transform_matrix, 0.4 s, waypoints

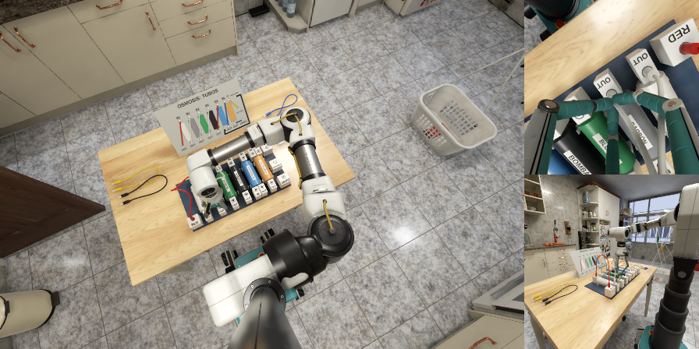R 353 32 105, 1 2 -100, 89 45 1, 0, tips 0 -3 197, 9 2 197, -4 4 198. Base. Camera 38 -33 1122, 33 -16 -93, -44 -90 0
matrix: -0.449 0.894 0.006 0.353 0.893 0.449 0.015 0.032 0.011 0.012 -1.000 0.105; gripper: 0.000; thumb: 0.000 -0.003 0.197; index: 0.009 0.002 0.197; middle: -0.004 0.004 0.198
base: 0.000 0.000 0.000

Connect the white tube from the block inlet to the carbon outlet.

matrix: -0.447 0.895 -0.001 0.354 0.895 0.447 -0.001 0.031 0.000 -0.001 -1.000 0.101; gripper: 0.027; thumb: 0.000 0.016 0.191; index: -0.018 -0.010 0.187; middle: 0.022 -0.013 0.187
